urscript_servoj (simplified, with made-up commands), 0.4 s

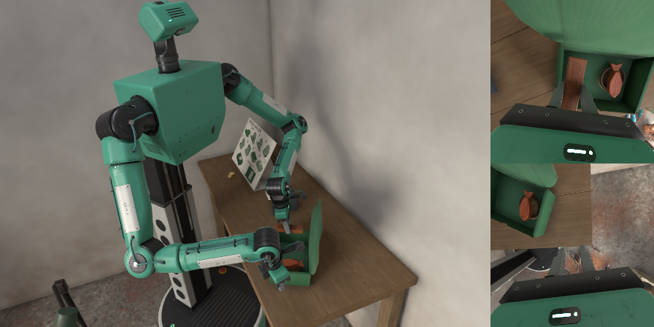R joints 20 20 -31 95 38 -94 -26, 540 -151 177, 1 22 -98, 86 -50 -10, 28. L joints 37 38 -86 109 29 -80 100, 411 151 116, 18 8 -98, 39 -92 0, 31. Torso joints 876. Base. Camera 910 -731 1016, -54 68 -50, 81 57 -9
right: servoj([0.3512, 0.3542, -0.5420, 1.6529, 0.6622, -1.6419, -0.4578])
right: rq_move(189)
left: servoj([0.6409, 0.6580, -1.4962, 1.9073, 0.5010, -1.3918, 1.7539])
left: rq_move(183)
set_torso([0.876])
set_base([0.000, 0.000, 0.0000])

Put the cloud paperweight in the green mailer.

right: servoj([0.3502, 0.3544, -0.5418, 1.6528, 0.6625, -1.6408, -0.4584])
left: servoj([0.5711, 0.5619, -1.5011, 1.6489, 0.4354, -1.2376, 1.7492])
left: rq_move(255)
set_base([0.000, 0.000, 0.0001])
